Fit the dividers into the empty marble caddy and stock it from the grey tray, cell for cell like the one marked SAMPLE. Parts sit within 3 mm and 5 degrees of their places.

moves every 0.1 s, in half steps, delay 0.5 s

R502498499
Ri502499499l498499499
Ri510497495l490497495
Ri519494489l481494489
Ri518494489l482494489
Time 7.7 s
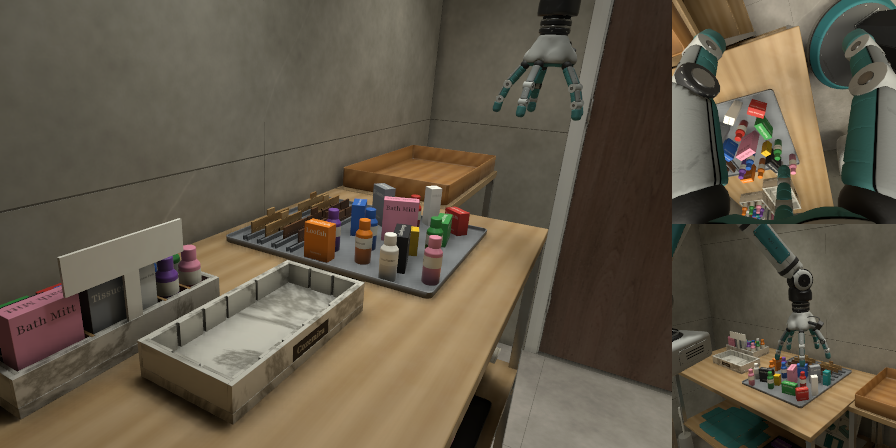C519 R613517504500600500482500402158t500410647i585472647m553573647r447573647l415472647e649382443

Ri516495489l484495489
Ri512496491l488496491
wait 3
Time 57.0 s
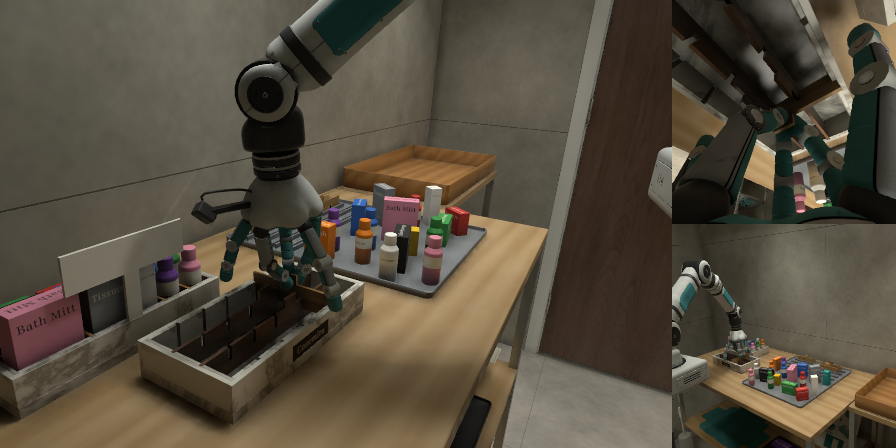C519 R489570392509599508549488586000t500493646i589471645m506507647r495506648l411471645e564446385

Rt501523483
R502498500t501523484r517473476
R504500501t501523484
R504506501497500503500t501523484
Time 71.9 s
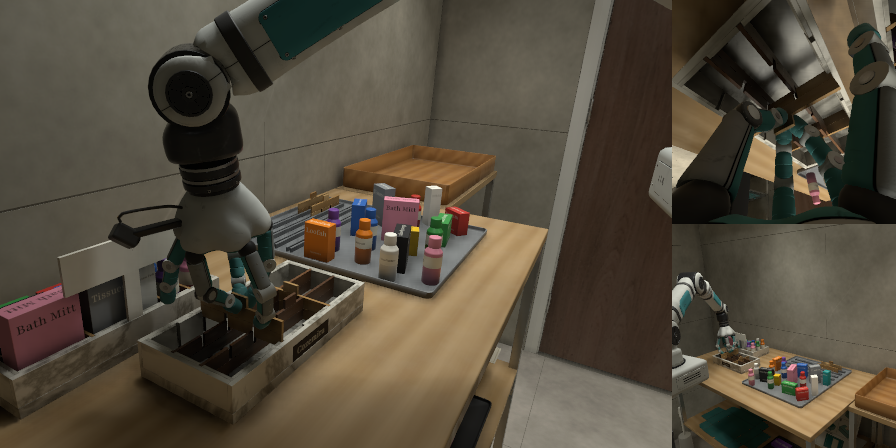C519 R475568369513598516549480585002t500493644i589471645m506508647r494507647l457486647e557459372

R501500502493500488500
R501500502499500498500
R504500501506500510500
R504498499501500502500
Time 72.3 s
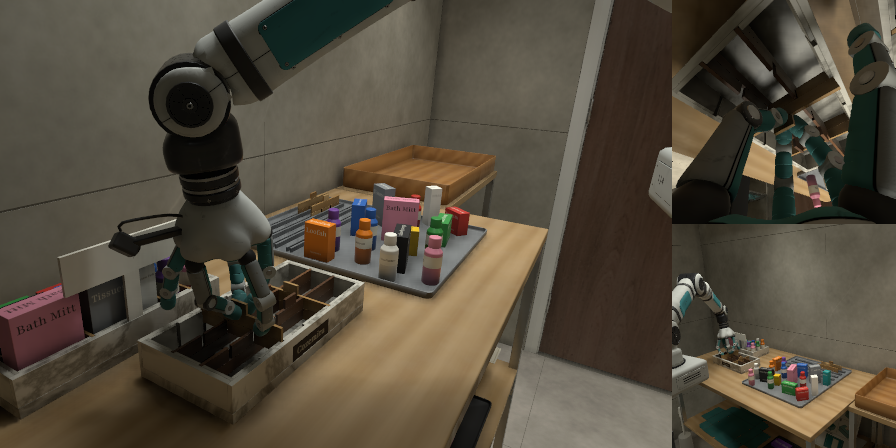C519 R475569370511598518549480585002t500493644i589471645m506508647r494507647l457486647e558458371

R502498499494500492500
R500500500499500498500
R502500500506500510500
R504500501501500502500
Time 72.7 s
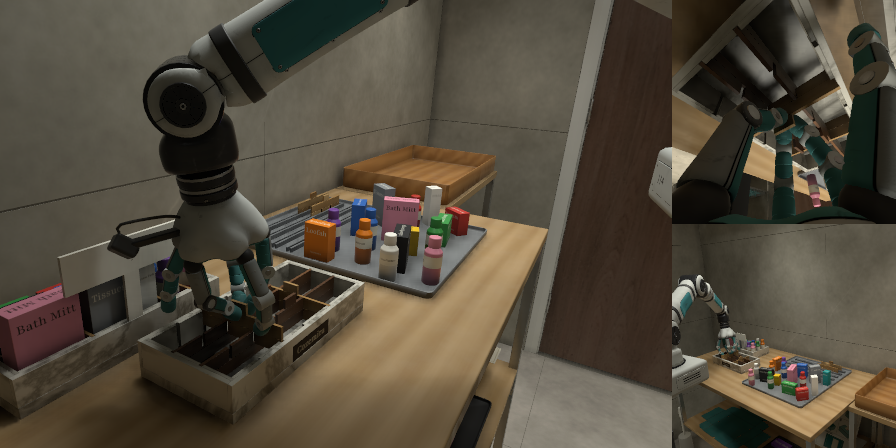C519 R475570370513598516549480585002t500493644i589471645m506508647r494507647l457486647e557459371

R504500501494500490500
R501502502495500495500
R504504501501500502500
R506502501503500505500
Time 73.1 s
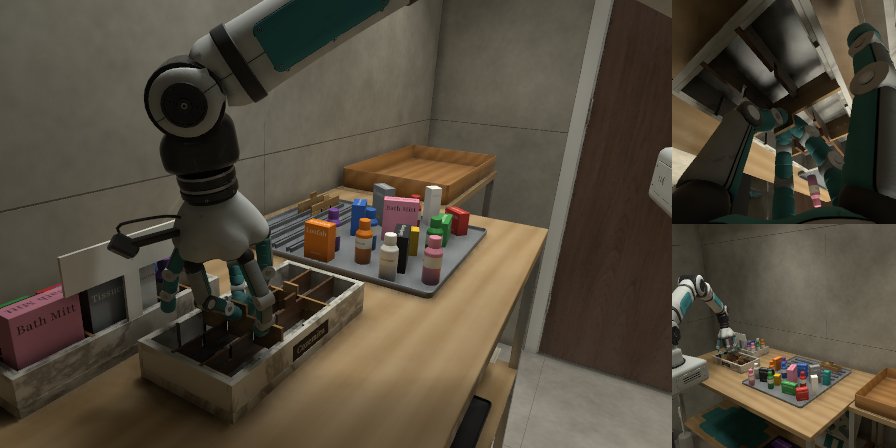C519 R475570369513598516549479585002t500493644i589471645m506508647r494507647l457486647e557459371

hold
hold
hold
Rt500496500m504505500r496505500
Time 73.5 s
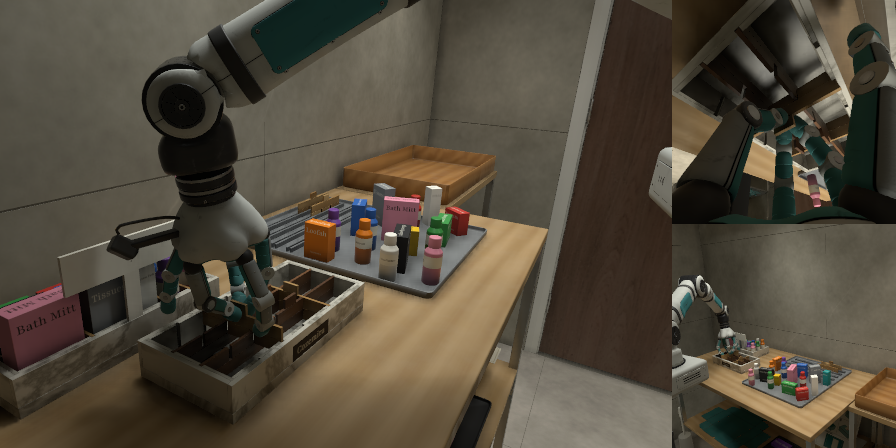C519 R475570370514598515548480585001t500493644i589471645m506508647r495507647l457486647e556461372

Rt500494500
Rt500493500m504505500r496505500
Rt500496501r497504500
Rt500498502m500501500r499502500
Rt500499502
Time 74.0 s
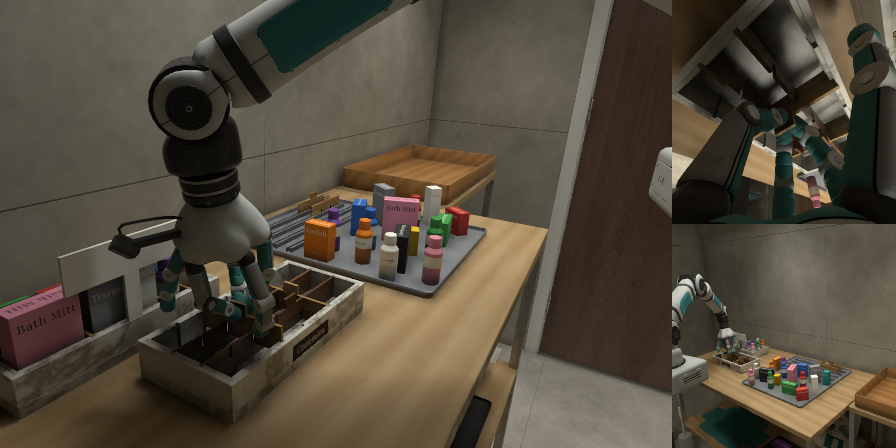C519 R475570370512598516549480585002t500493644i589471645m506508647r495508647l457486647e557460372

R502498500
Rt500499501
hold
hold
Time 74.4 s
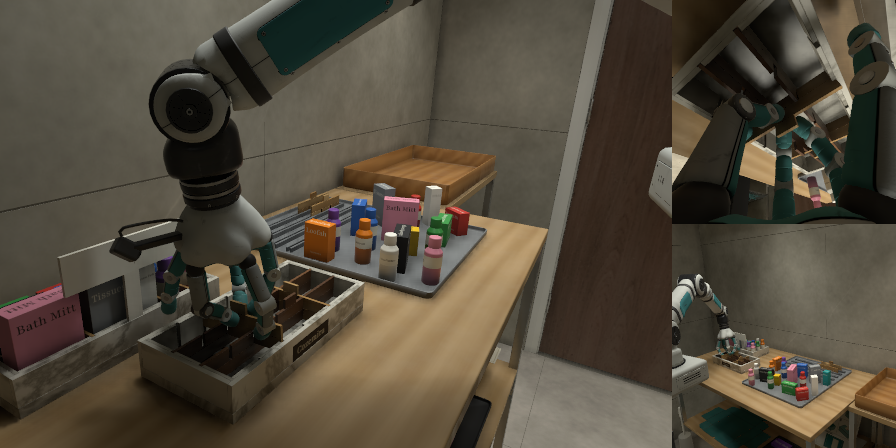C519 R475571369513598516549480585015t500486644i589471645m510513646r490513646l457486647e557460372

R503494503488502505500t500499500
R503492505477502511500
R502488507474502512500
R503490505479502509500
R501494502488500507500
R502496500495500503500
